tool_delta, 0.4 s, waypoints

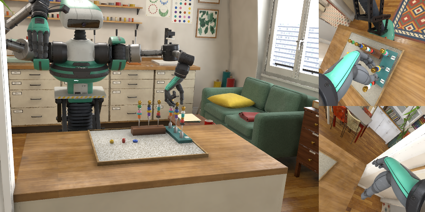R -437 139 1275, 0 100 0, 30 0 -95, 96, tips 15 -12 123, 21 106 124, 4 106 125, -13 107 122, -28 104 102. L 107 382 1561, 34 94 -8, 92 -35 -21, 24, tips 15 -27 125, 24 -67 125, 6 -66 126, -10 -41 63, -22 -39 56. Base. Camera 563, 1 25 97, 100 -5 0

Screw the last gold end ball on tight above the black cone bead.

R500500500500500500500 L499500500500536400501t500500500i500500500m500500500r500500503l501500503 B500500500
